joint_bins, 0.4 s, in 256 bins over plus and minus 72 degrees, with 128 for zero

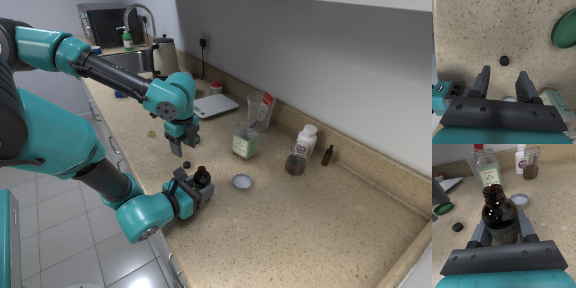R joints 0 36 130 -5 -66 161, 650 -256 48, 98 13 -14, 13 -99 1, 47. L joints -34 56 71 -18 66 148, 673 -114 82, 0 0 -100, 97 25 0, 50. Camera 421 -617 518, 48 64 -61, 81 -59 2

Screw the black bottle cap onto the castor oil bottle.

128 128 128 128 128 128 101 129 131 131 127 122 138 136
